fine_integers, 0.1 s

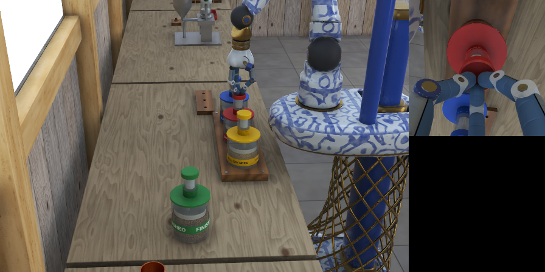R 326 -44 1001, 0 -1 -100, 95 -32 0, 4, tips 0 -10 146, 9 5 146, -9 5 146. Base. Camera 525 1693 1749, -4 -88 -47, -100 4 0
32627,-4411,100094,25431,18336,-28,446,0,-994,14636,855,524,14636,-930,535,14631,0,0,0

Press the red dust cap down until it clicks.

32563,-4103,99975,25432,18338,-27,711,0,-1179,14730,1011,546,14719,-940,540,14634,-6,14,1
